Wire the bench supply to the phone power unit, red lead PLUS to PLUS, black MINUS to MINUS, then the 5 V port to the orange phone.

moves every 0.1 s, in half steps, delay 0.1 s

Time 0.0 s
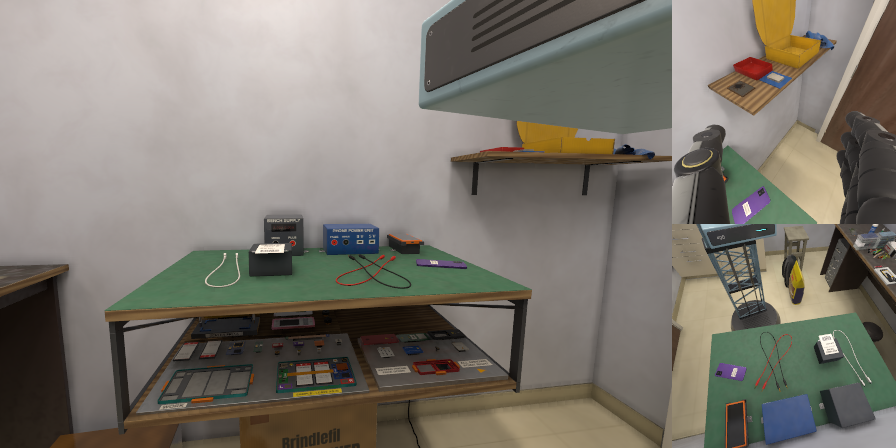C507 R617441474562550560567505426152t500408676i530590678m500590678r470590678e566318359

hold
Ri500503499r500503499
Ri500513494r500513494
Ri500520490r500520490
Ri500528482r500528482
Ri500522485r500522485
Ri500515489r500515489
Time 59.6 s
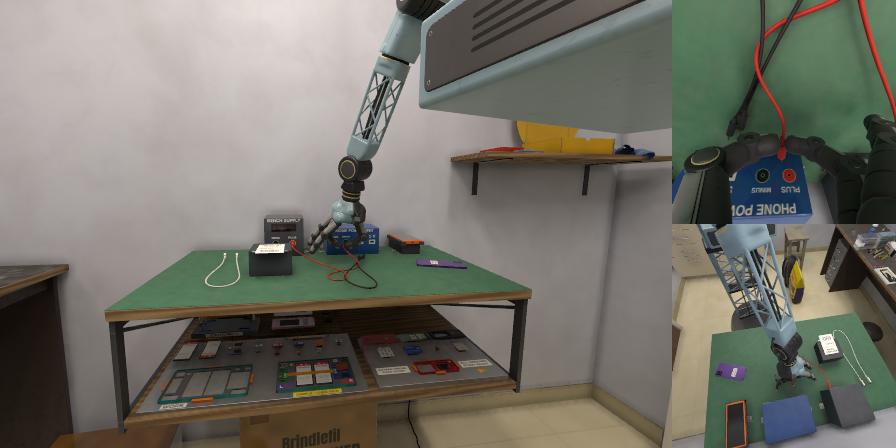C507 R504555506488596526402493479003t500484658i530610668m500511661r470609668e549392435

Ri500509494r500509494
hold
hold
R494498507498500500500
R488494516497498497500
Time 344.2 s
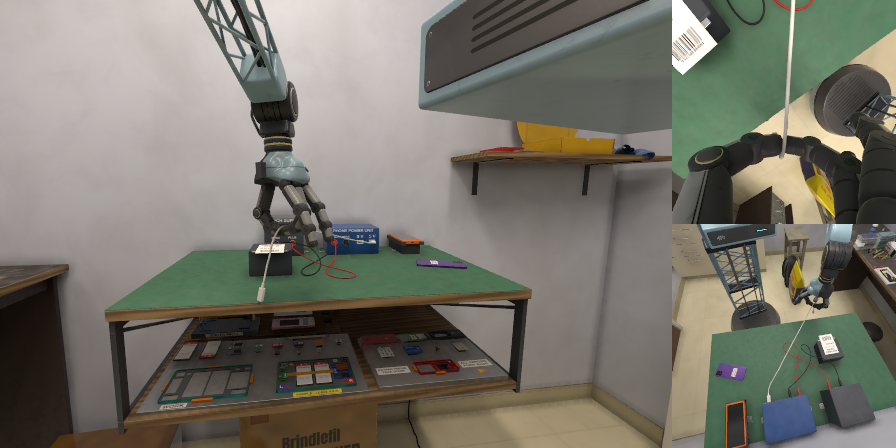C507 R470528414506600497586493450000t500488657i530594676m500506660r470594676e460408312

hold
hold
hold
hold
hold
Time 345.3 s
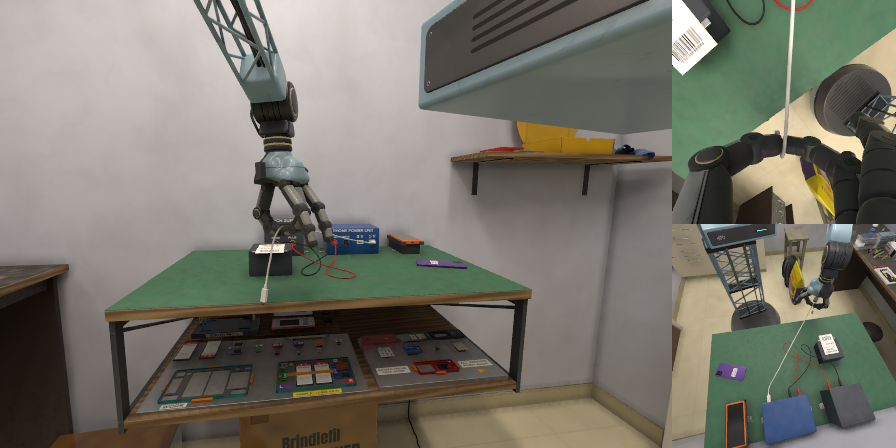C507 R469528414506600497585493448000t500488657i530594676m500506660r470594676e460408312

R429512505500516500500e493528503
R423518508500518500500e492534507
R426522511500516500500
R433528516500516502500
R441532518500516502500
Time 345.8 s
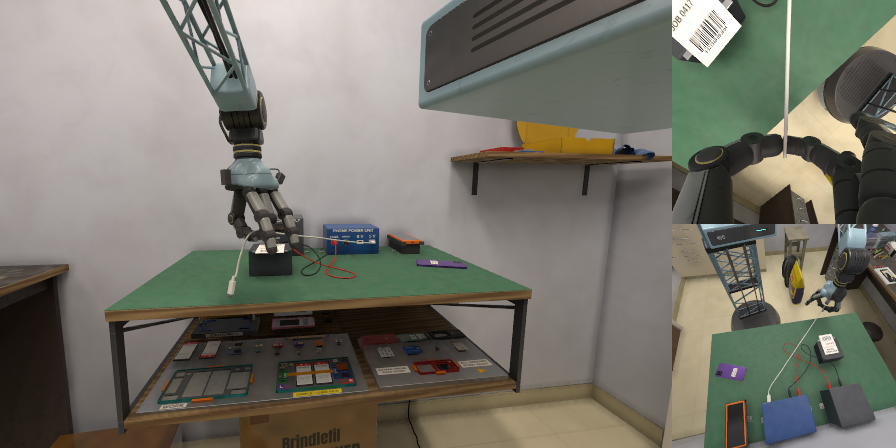C507 R451532416507600496577492437000t500488657i530594676m500506660r470594676e458416314

R451540518500514502500
R456546515502510502500
R468548516502508502500
R477548511502506502500
R486550509500504502500e497542514
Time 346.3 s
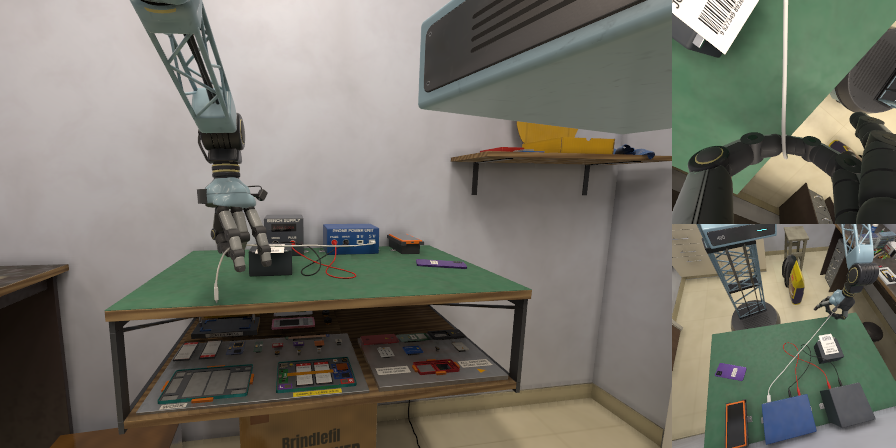C507 R438544421506600495569492428000t500488657i530594676m500506660r470594676e456427322

R488548508500504500500e497542514
R492546507
R493544505
R495542503
R495534503502502502500
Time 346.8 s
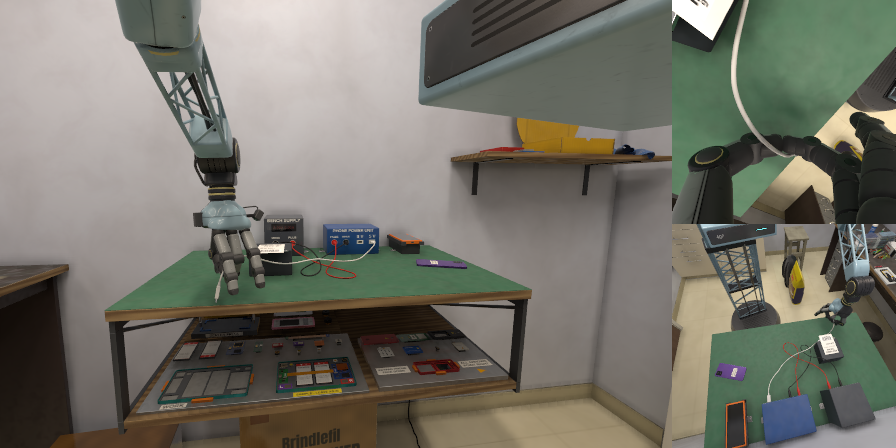C507 R435556422506600495568492427000t500488657i530594676m500506660r470594676e456435325

R500526502
R500516500
R500510500
hold
R500502500
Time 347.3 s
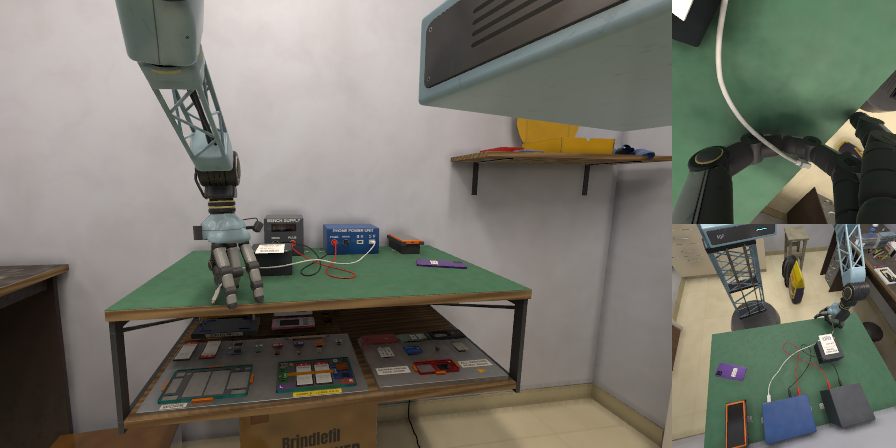C507 R434562423505600495567493426000t500488657i530594676m500506660r470594676e456438326

hold
hold
hold
R499496494
R497494485500502500500
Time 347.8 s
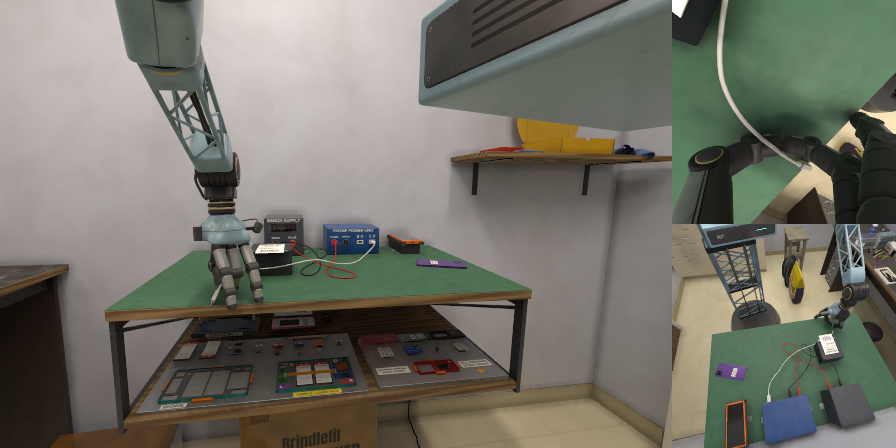C507 R434562423505600495567493426000t500488657i530594676m500506660r470594676e456439326

R493490474500504500500
R493490468
R493492466500502500500
R493498466498502500500
R495502468498502500500
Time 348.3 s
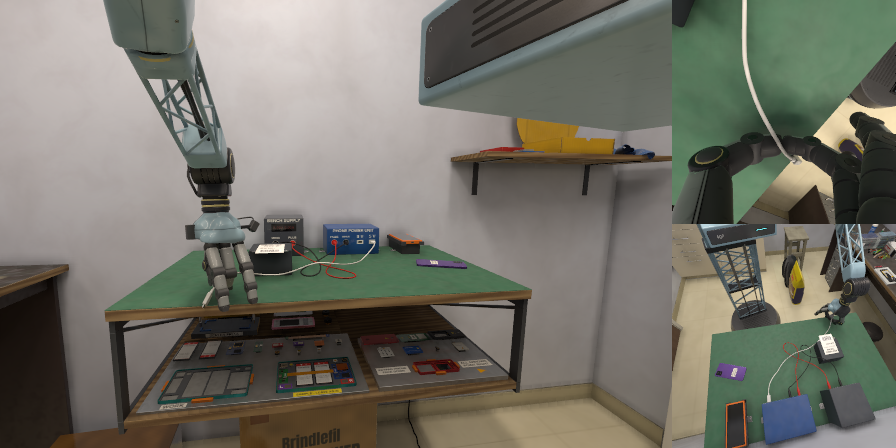C507 R433560415505600495565493424000t500488657i530594676m500506660r470594676e456436320

R498506471
R499506475
R499504484
R500502490e501508488
R501502494e500508490
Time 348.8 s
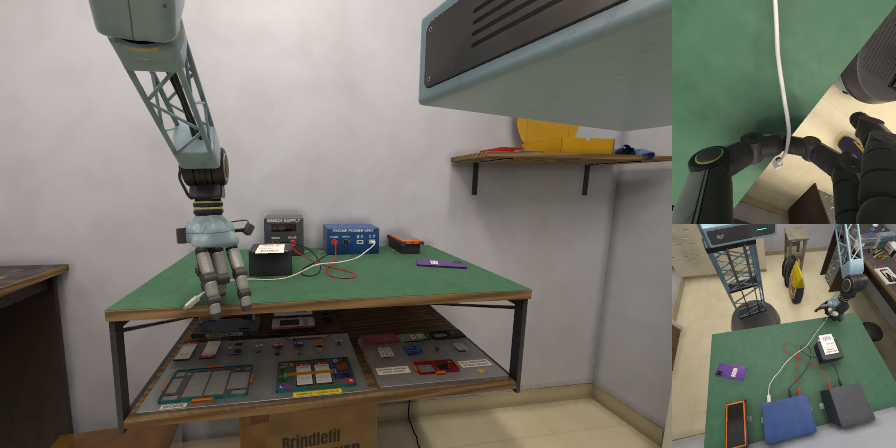C507 R432562409505600495565493424000t500488657i530594676m500506660r470594676e456436315

Re501504494
hold
R500500500
hold
hold
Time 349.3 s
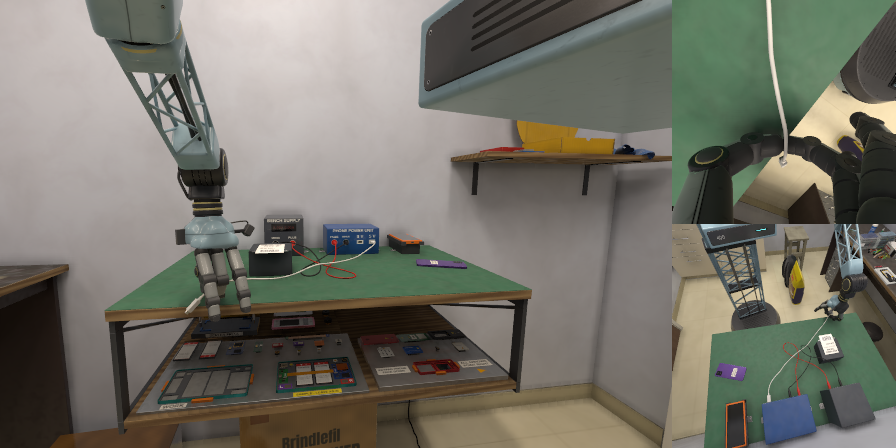C507 R432562409505600495565493424000t500488657i530594676m500506660r470594676e456436315

hold
R502496500
R502484502
R503468503
R505450505
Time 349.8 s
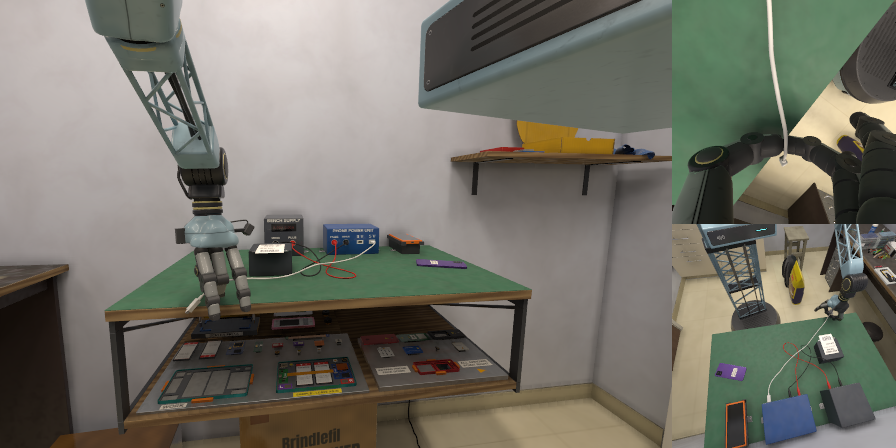C507 R432561409505600494565493424000t500488657i530594676m500506660r470594676e456436314

R507438508500498500500
R508432510
R510434510
R510432510e504466491
R508430512e505462497
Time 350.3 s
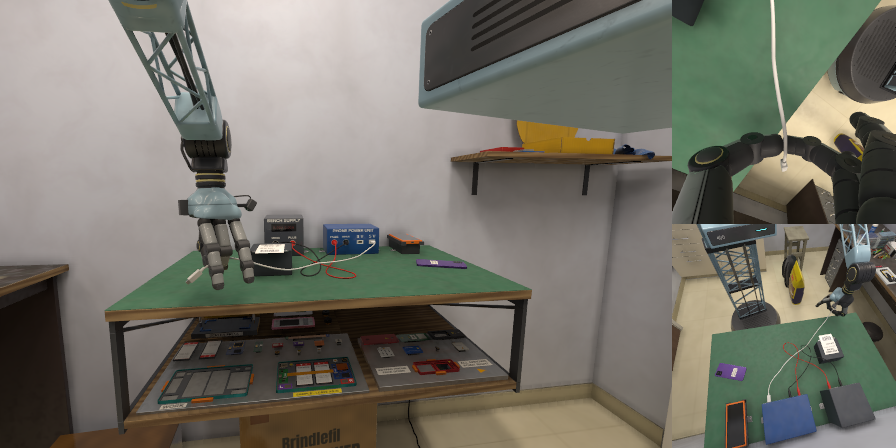C507 R434546410504600495565493425000t500488657i530594676m500506660r470594676e457425313

R509428514e506458499
R510426519500498500500e506458501
R512426519
R510424521500500498500
R506428528500502498500
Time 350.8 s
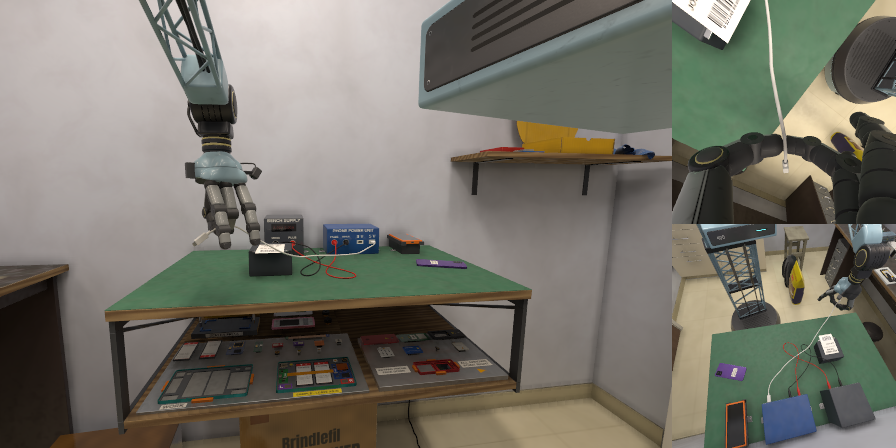C507 R436525415504600495566493425000t500488657i530594676m500506660r470594676e459412313

R500430537500504500500
R497436544500506500500
R489442551500506500500
R480452557500508500500e499498551
R472462562498510500500
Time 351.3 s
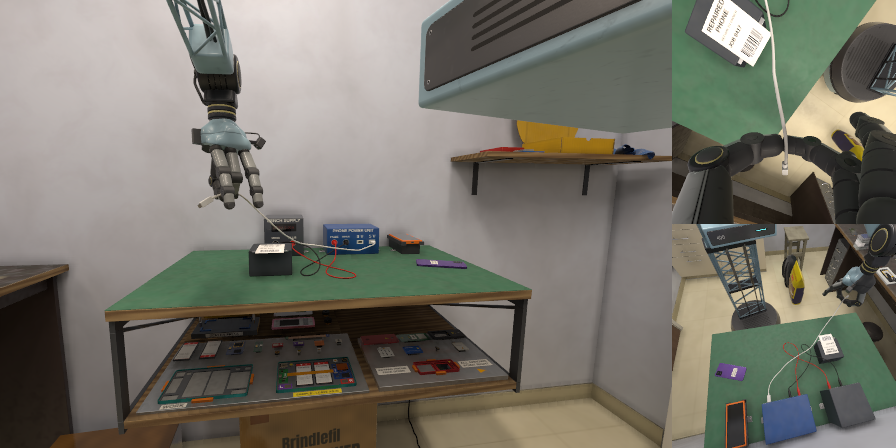C507 R435508425504600495563493422000t500488657i530594676m500506660r470594676e460406323

R466476564500510500500
R460488565500510500500
R456500562500510500500
R454504560500510502500
R463504547502508502500
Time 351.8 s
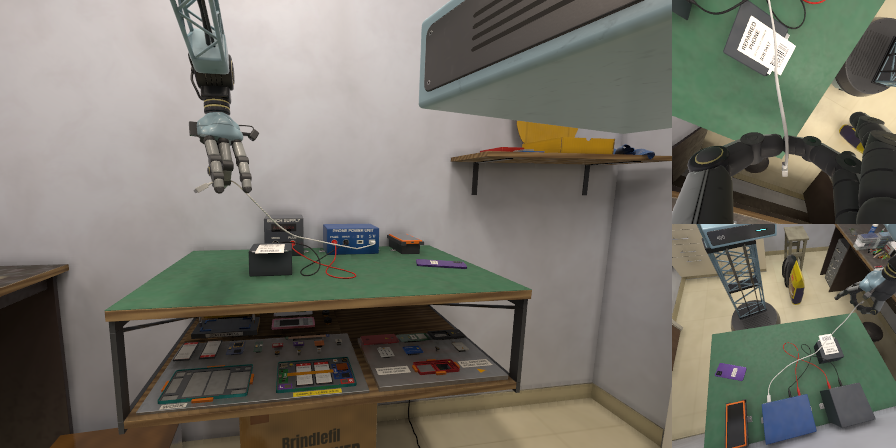C507 R425504442505600494555492417000t500488657i530594676m500506660r470594676e460411341

R474502535502506502500
R483502521
R489502514
hold
hold
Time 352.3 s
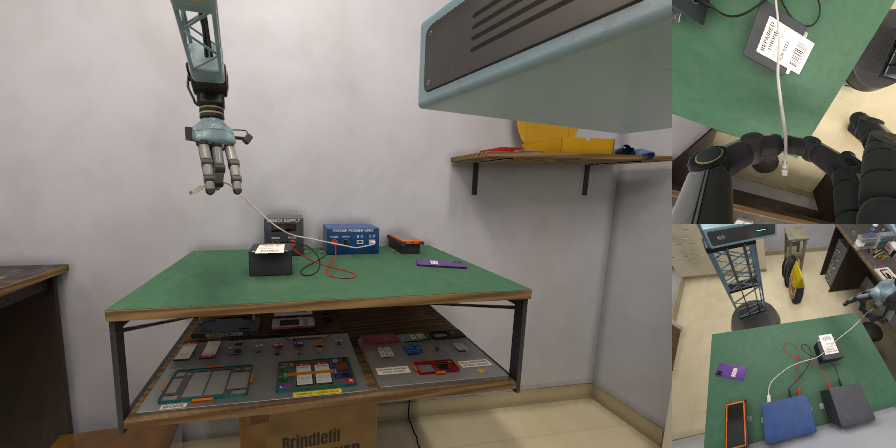C507 R420505449504600494552493415000t500488657i530594676m500506660r470594676e461414348

hold
hold
hold
hold
hold
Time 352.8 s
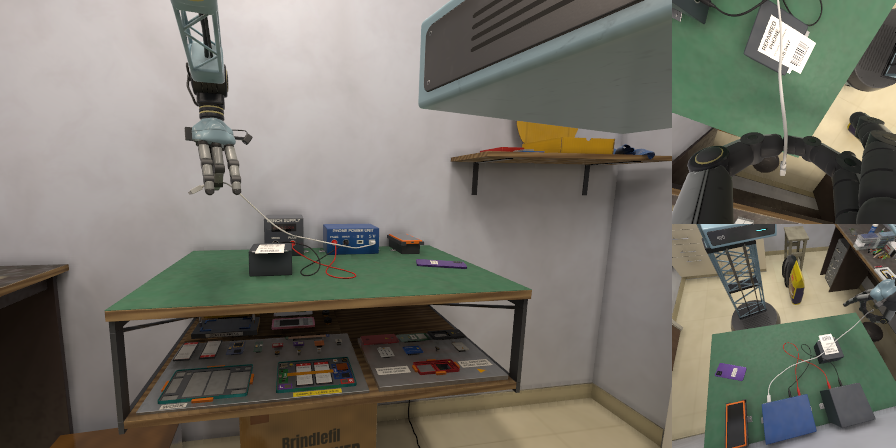C507 R420505449504600494552493415000t500488657i530594676m500506660r470594676e461414348

hold
hold
R512498482500498500500
R524498462500494500500
R538498439500492500500e493480427
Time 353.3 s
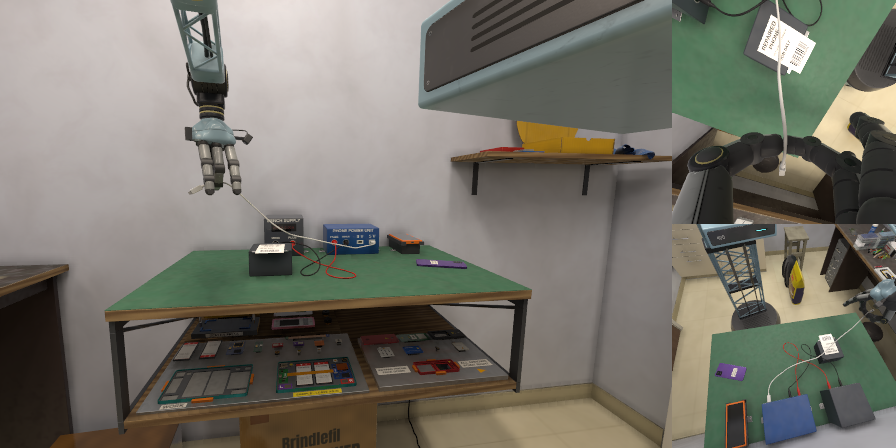C507 R421505447504600494553493416000t500488657i530594676m500506660r470594676e460412343

R545500426500490500500e494480413
R548510420500488500500
R548520420500486498500
R545536426498486498500
R539550433498486498500
